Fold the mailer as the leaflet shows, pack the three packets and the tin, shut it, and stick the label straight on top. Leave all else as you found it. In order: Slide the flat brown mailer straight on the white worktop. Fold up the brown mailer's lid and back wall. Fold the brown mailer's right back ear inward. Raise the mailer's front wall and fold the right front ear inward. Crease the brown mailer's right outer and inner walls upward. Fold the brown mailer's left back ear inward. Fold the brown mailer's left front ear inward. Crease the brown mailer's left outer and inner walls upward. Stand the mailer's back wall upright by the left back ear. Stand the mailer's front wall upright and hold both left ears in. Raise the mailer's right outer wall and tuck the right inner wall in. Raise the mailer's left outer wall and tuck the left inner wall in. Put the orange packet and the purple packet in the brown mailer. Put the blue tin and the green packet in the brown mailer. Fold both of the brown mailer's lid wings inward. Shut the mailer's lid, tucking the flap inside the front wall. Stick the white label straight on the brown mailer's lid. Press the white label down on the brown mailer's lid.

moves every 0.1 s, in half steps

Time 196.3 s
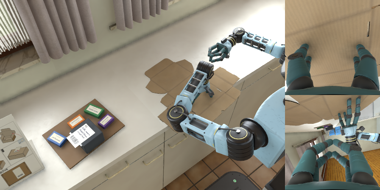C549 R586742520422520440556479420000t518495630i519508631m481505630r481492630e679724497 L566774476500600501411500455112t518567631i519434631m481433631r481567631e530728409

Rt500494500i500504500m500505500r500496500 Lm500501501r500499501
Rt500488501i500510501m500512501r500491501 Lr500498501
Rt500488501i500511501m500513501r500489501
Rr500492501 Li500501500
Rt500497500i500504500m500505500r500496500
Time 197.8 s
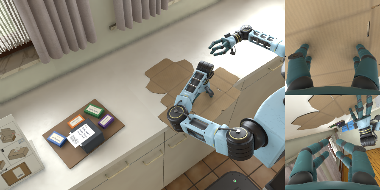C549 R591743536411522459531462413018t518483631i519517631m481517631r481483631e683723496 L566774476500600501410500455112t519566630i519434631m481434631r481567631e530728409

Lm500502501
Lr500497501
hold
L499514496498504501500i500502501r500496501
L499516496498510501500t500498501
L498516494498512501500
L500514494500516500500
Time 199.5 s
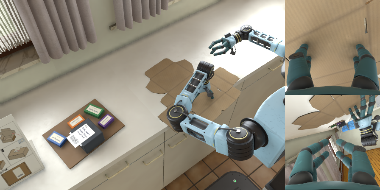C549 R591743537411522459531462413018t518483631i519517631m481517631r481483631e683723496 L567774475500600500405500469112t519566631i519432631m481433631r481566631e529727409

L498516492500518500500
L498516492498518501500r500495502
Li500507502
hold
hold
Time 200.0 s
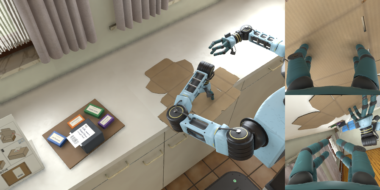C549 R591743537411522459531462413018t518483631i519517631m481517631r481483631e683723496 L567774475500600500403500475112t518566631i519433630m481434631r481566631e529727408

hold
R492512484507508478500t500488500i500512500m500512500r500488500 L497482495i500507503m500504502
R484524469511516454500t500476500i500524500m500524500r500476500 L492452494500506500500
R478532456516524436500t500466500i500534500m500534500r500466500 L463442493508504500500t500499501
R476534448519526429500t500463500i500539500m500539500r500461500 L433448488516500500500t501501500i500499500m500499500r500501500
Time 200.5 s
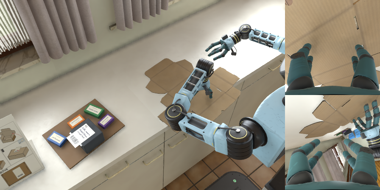C549 R589748533417545468514462409070t518456632i519542632m481542632r481458632e689719496 L564768475500600502403500476109t517564632i519439633m481437633r481562633e528725408

R476534446518526427500t500476500i500530499m500530499r500470499 L407464485522496498500t501502499i500495498m500497499r500503499
R474536449518526425500t500484499 L393474484524496498500r500504499
R473538451518526425500t500494499 L389478487524496496500m500498499r500503499
R473540453520528425500 L389478487524496498500
R473540453520528425500 L391478487524494498500
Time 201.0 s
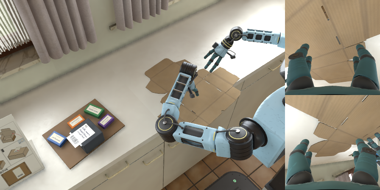C549 R584757523447584489480475405112t518434631i519566631m481566631r481434631e685707498 L543763473502598519404507474112t518566631i519434631m481434631r481566632e517723393

R474542457521526429500 L398484487524494498500
R482556470516520448500e405470500 L425518489
R491572482e440500499 L459552492
R500572492 L487564497
R505560495 L500556500502500501500
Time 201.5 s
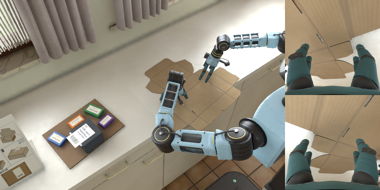C549 R581769519472596500465490407112t518434631i519566631m481566631r481434631e670702499 L531769471503596527404510473112t518566631i519434631m481434631r481566631e514725382

R505538497 L506536498
L503518497
hold
Lt501500500
Rt501502501
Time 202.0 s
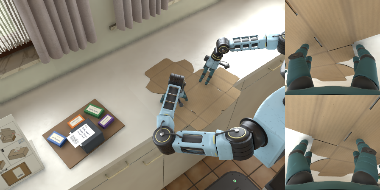C549 R582772518472596501465491407112t518432630i519566631m481566631r481434631e670704499 L531772471502596528404510473112t518566631i519434631m481434631r481566631e514726382

R500504500498500501500
hold
Rt501502501
R502504491t501503501 L508502500t501499500
R501504479 L522502498
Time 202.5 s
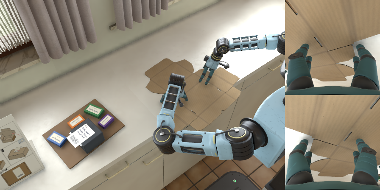C549 R581772518473596501465491407112t518432630i519566631m481566631r481434631e669704499 L531772472501596528404509473112t518567630i519434631m481434631r481566631e514726382

R505502470496502501500 L527502499499502498500
R513502470496508501500t501505502 L521502503499508498500
R522502474496514501500 L514502507499512498500
R529502476496518501500t501505502 L507502513502518499500t501496502
R527502478496518501500t501505502 L505502513502518499500t500496502
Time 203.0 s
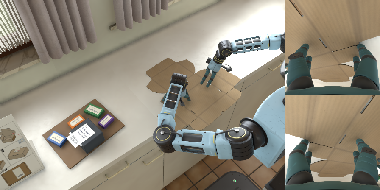C549 R584772513473596503458491409112t518433631i519566631m481566631r481434631e672703499 L534772473503596527402509480112t520568630i519434631m481434631r481566631e515727384

R524502481496516501500 L504502514501516498500
R517504487496512501500 L503502510501512498500t499495502
R510504491t501504502
L503502503
Lt499495502
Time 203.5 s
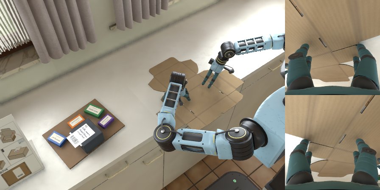C549 R587772511474596505453491412112t518433631i519566631m481566631r481434631e675702499 L535772474505596527401509486112t519567630i519434631m481434631r481566631e515726385

Rt501505502 Lt499494502
R503504497
R504498499t501503501i500494500m500494500r500506500 L506498500
R501466510497502503500t500501500i500488500m500488500r500512500 L525478493500496500500t499494503
R498434525493506506500m500488500r500512500 L550458487501488502500
R495434553482520519500i500489500m500489500r500511500 L582460473503474505500t499496502
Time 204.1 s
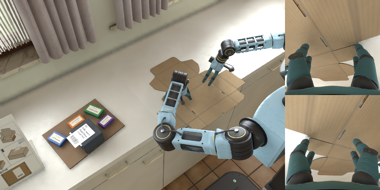C549 R586768513473596504452490413106t519435631i519556632m481556632r481444631e676701499 L538770474504596527402509483112t518562633i519434631m481434631r481566631e515726385

R497458575467536533500t500499500i500489500m500489500r500511500 L603474461504464509500t500502499
R496486594458550544500i500489500m500489500r500512500 L620490452503456512500t500504498
R496500602452556547500i500489500m500489500r500511500 L624500453503454512500e525514547
R495504609453558549500i500489500m500489500r500511500 L618510455503456512500
R495506607453558549500i500489500m500489500r500511500 L607518458503460510500
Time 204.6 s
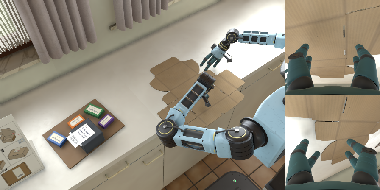C549 R584763530447585491436453439092t519434631i519542632m481541632r481459631e680707499 L560767465488595528410502456112t518565631i519434631m481434631r481566631e518728391

R494506605453560551500i500489500m500489500r500512500 L574526468502472508500t500501500e535534540
R494508603451560552500i500489500m500489500r500512500 L541530481
R492512603451560552500t500504500i500496499m500496499r500504499 L516530492
R489518600455556549500t499515502i500481495m500481495r500518495 L502526499
R490520575468542537500t499528501i500466486m500466486r500533486 L499524502
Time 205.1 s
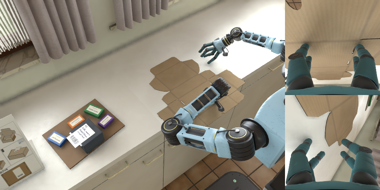C549 R583763551419559493442419487068t519444633i519528631m481528631r481473630e676718498 L569773461481594527416499446112t518566631i519434631m481434631r481566631e523733396

Rt499536498i500456477m500456477r500543477 L498520501
Rt500532494i500466480m500466480r500534480
R502498499499504504500t500527489i500482490m500479487r500521488 Lt501499500
Rt500499499i500534517m500522508r500478508
Ri500536519
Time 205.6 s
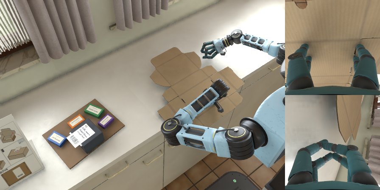C549 R582765557414550498450414499000t518482628i519490614m481506625r481494624e674722497 L569775462482594527416499446112t518567631i519433631m481434631r481566631e523734396

Rr500478507
Ri500518506r500488503 Li500501501
Ri500508502r500496501 Lt500499500
R501496496m500501500
R502496493i500502500 L499502498
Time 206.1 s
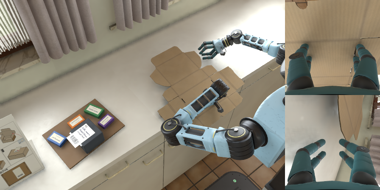C549 R582765557414550498450414499033t518475631i519524631m481526631r481474631e674722497 L569775462482594527416499446112t519566631i519433631m481434631r481566631e523734396

R502496493
Li500502501
Rm500499500r500501500
Lt500499501
Li500502500
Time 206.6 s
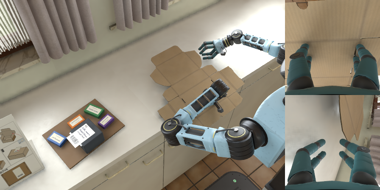C549 R582764557414550498450414499034t518475631i519525631m481526631r481474631e675722497 L569775462482594527416499446112t519566631i519434631m481434631r481566631e523734396

hold
R498494492508500506500t500502500i500497500m500498500r500503500
R496482485528498522500t500506498i500492498m500492498r500508498
R489472474541498531500t500501500i500499500m500499500r500501500
R476476465534500526500 Lt500498501
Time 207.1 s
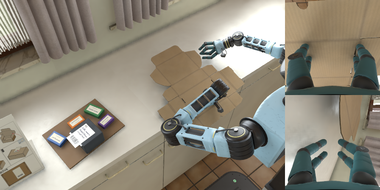C549 R581762555410543503457410489026t518479630i519521630m481521630r481479630e680724496 L569775462482595527416499446112t519566631i519434631m481434631r481566631e523734396

R460484457t500497501
R447492454508500506500
R440498452 Lt500498500
R440498452
R448502458502498499500 L495492505
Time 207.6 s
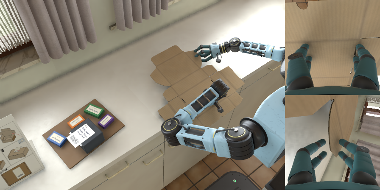C549 R571761547407537506463409481031t518476631i519524631m481524631r481476631e681726496 L569775462482595527416499446112t519566631i519434631m481434631r481566631e523734396

R466506472502494499500 L483470523
R484512486503488497500 L468458545
R497516495505486497500 L457468567
R499518498505484495500 L457488567502498499500t500501500i500499500
R501520498505486495500 L469508547502498499500
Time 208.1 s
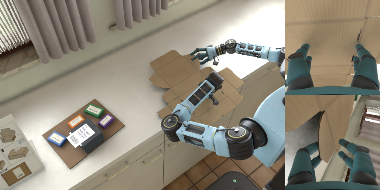C549 R567763544408538500463410476031t518476631i519524631m481524631r481476631e677727496 L563770471482595527416499446112t519565631i519435631m481434631r481566631e524731399

R501518498505486497500 L482520525
R501518498505486497500 L492526508
R501516498505486497500 L497526503
hold
Rr500502500
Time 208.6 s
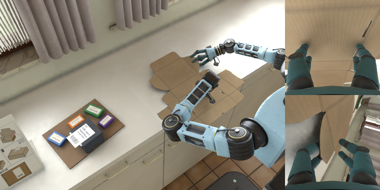C549 R567767543409540493463412470032t518476631i519524631m481524631r481475631e671729495 L561773474482594527417500445112t518566631i519433631m481434631r481566631e524731400

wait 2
Rr500502499 Li500501501
hold
Rr500503499
R499500502
hold
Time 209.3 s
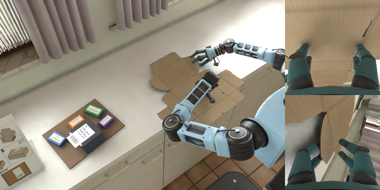C549 R567767543409541492463412469032t518476631i519524631m481524631r481476631e670729495 L561773474483595527416500445112t518567631i519434631m481434631r481566631e524731400

R499500502
R499500502 Lt501498501
Li500502500
R498500501
hold
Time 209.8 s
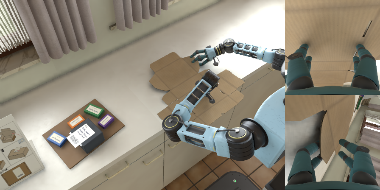C549 R567767544409541492463412469032t518476631i519524631m481524631r481476631e670729495 L561773474483595527416501445112t519567631i519433630m481434631r481566631e524731400

Rt500503500i500498500m500498500r500502500
R504482493516490504500t500505500i500495500m500496500r500501500
R511456485536480511500t500505500m500496500r500499500
R516436475553466519500t500500499i500495500m500496500
R523430469560454526500t500499500i500495500m500496500 Li500503502
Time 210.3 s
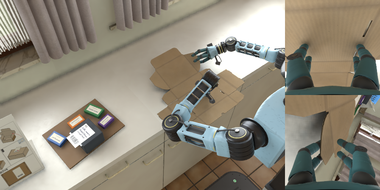C549 R569761541408537489474418449025t518477631i519518631m481520631r481475631e674728495 L561773474483595527416500445112t519567631i519433630m481434631r481566631e524731400

R528428464563444527500i500495500m500496500 Lt500497501
R531430459565440527500i500495500m500496500 Li500504502
R534436454565438527500i500495500m500496500r500501500
R539442451563440527500i500495500m500496500r500501500
R542448446559442530500i500495500m500496500 Lt500497502
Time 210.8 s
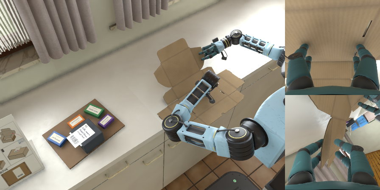C549 R576748532411530466515449415019t518476632i519511631m481514631r481472632e677727496 L561773474483595527416501445112t519567631i519433631m481434631r481566631e524731400

R543456441554446533500i500495500m500496500
R546464437547448537500i500495500m500496500
R547472434544450540500i500495500m500496500r500501499 Li500505502
R548480432544456540500t500509497i500490495m500490496r500513497
R550488429545464540500t500521491i500476484m500475485r500531488
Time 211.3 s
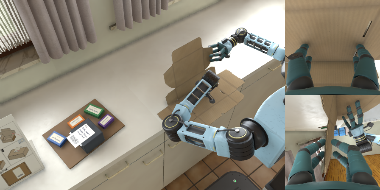C549 R585741519419523446552488416006t518480630i519502629m481506629r481476630e683728495 L561773474483595527416501445112t518567631i519433631m481434631r481566631e524731400

R550496429547476539500t500530485i500466471m500465473r500544477 Lt500496501
R552504429549486539500t500525487i500471474m500471476e590510473
R541506444541494531500t500523488m500476480r500531482 Lt501496501
R526506464r500530482 Li500506503
R511502485510498508500
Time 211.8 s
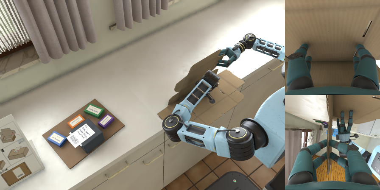C549 R594741508418521446557523421000t518485628i519498626m481498625r481485628e698730490 L561773474483595527416501445112t518566631i519433631m481434631r481566631e524732400

Rm500476479
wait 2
R499504498 Li500507503
R500508500
R500510500
R498514501 L497512497t500496502
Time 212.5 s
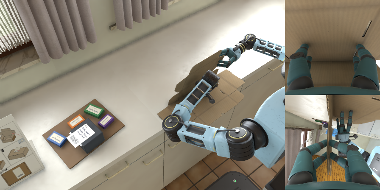C549 R594741507418520446557524422000t518485628i519498626m481498625r481485628e699730490 L561773474483595528416501445112t519566631i519433631m481434631r481566631e524731399

L488484478i500508502
L471454454499500502500
L440442427
Ri500472476r500532480 L410446408t500502499i500498499
R497512497499500498500 L382462403t500503499i500495499
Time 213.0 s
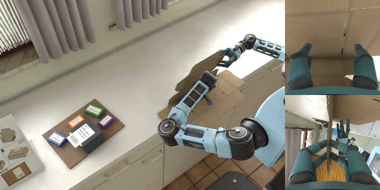C549 R594742508418520446557525422000t518485628i519498626m481498625r481485628e698731490 L553766465482594528416500445107t519563633i519440633m481434631r481566631e518729390

L366474407i500494499e449462358
L358480413t500502499i500496499e460454353
R501514496502500499500 L354482416
R515524478518500512500 L354484416
R532534455536500526500 L362486420
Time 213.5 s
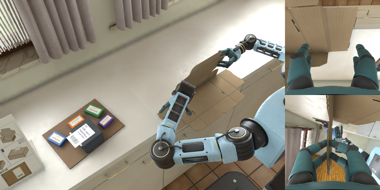C549 R594742507418520447557528423000t518485628i519498626m481498625r481485628e700731489 L525761447482595527416500446112t519566631i519434632m481434631r481566631e510720361

R544546439551500536500 L401488443
R547554434556498539500 L444492469
R543558441556498539500
R538556449551498536500
R534552456545500532500
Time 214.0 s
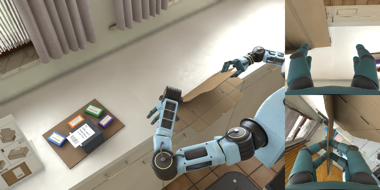C549 R603751496413515453543568440000t518485628i519498626m481498625r481486628e714732480 L512760441482595527416500445112t519566631i519434632m481434631r481566631e511716351

R527544462538500525500
R518528475525500516500
R507512488509500504500
R489482515481500484500 L501500498
R471452541456500464500 L507500502
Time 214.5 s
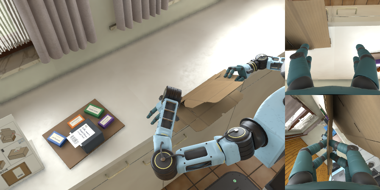C549 R605755492412512455536579450000t518485628i519498626m481498625r481486628e718732477 L512760440482595527416499445112t519566631i519434631m481434631r481566631e511716350

R454436563436500451500 L538504517
R443434577428500444500 L572506537
R437446584425500443500 L600508552
R437456584427500442500 L614508557
R445472574437502450500 L618510558e506530604
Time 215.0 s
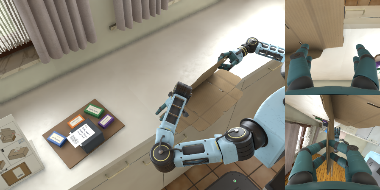C549 R595743506418519446557531424000t518485628i519497626m481498625r481486628e700732489 L526761447482595527416499445112t519566631i519434631m481434631r481566631e510721362

R453484560450502459500 L619508560
R461494549458502467500 L615510561498502499500
R468500543466502472500 L614510565492504494500
R478504528476500479500 L606516574480508489500
L600520582470510481500
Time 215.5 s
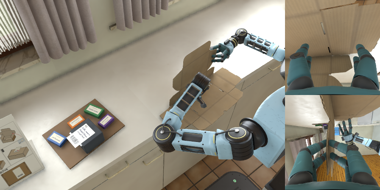C549 R586740517422520440560494420000t518485628i519497626m481498625r481486628e683729495 L549764461484596523416499446112t519566631i519434631m481434631r481566631e516726387

L595522589463512477500
L591526586460512475500
L566538563470510481500
L540550533
L516552512
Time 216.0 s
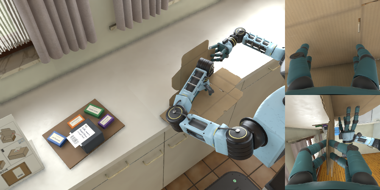C549 R586740518423521440560491420000t518485628i519497626m481498625r481486628e681729495 L565770475499600500412499453112t519566631i519434631m481434631r481566631e530728409

L502546501
L499530498
hold
hold
Li500502500r500499500
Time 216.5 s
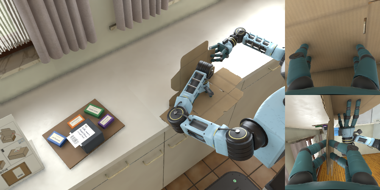C549 R586740517423521440560491420000t518485628i519497626m481498625r481486628e681728495 L565774476500600500412500453112t518567631i519433631m481433631r481567631e531729409

hold
R505506503 Lm500502500
R500500500500500500500
Li500503501
Lm500502501r500498500
R502500499
R500498500500500500500 Lt500498501
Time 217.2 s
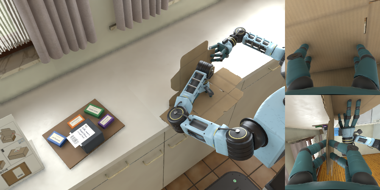C549 R586740517423522440560491420000t518485628i519497626m481498625r481486628e681728495 L566775476500600500412500453112t518567631i519433630m481434631r481567630e531729409

Lr500497501
Li500503502
Lt500497501r500497502
Lm500502502
Rt500522488i500473476
Ri500473475r500531480
Rt500521488i500474475 Lr500496502
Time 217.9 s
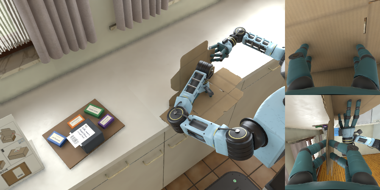C549 R585740517423522440560491420000t518485628i519497626m481498625r481486628e681728495 L565774476500600501412500453112t518567631i519433631m481433632r481567631e530729408

R499500498t500518491i500478481m500480484r500525485 L499516498m500503501
Rt500506497i500492494m500492495r500510496 Li500504501
R501500502t500499500i500501500m500501500r500499500
R507504519490510494500 Lt501497501m500503500
R514508540482522488500r500501500
R523510558480530487500t500497502i500506503m500507504r500499501 Li500504502
R529510563482532488500t500502500i500499500m500499501r500506499 Lt500496502r500495502
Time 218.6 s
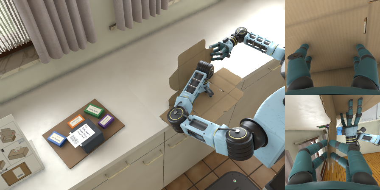C549 R587741523419521446552483416002t518482629i519500627m481501626r481483629e682728495 L566774476500600500412500453112t519567631i519433631m481434631r481567631e531729409

R531508562485530491500t500508498i500492496m500492497r500514496
R530506558488528493500t500501502i500515504m500514504r500499502
R522504544491522496500m500517504r500496503
R512502524495512497500m500516504 Lm500502502r500494502
Rm500507501r500497501
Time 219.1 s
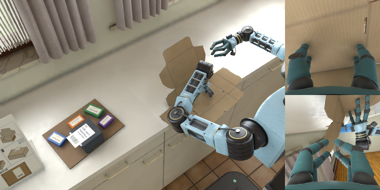C549 R592742533412521458536474410014t518483631i519513631m481515631r481484631e686728495 L566774476500600500412500453112t519567631i519434631m481434631r481567631e531729409

hold
Lm500503501
Lr500494501
Li500505502
hold
Lt500495501
Lr500495502
hold
Lr500496502
Lt500496502
Lr500496502
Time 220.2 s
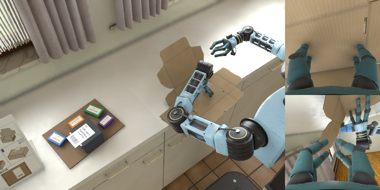C549 R592742534411521459535473410018t518483632i519517631m481517631r481483631e686728495 L566774476500600500412500453112t519566631i519434631m481434631r481565631e531729408

hold
L498516499498502501500i500505502m500503501r500496502
L495516503498506501500
L492516508500508500500
L490516511501512502500i500506502r500496502
L489516513501512502500t499496502
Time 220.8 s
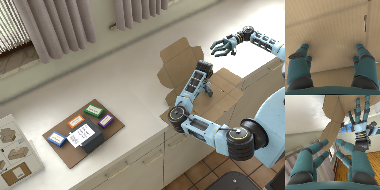C549 R593742533411521459535473410018t518483632i519517631m481517631r481483631e686728495 L565774477500600500410500456112t519566631i519434631m481434631r481566631e531729409

L487516514500514500500
L487516512500512500500
Lt498497501
hold
hold
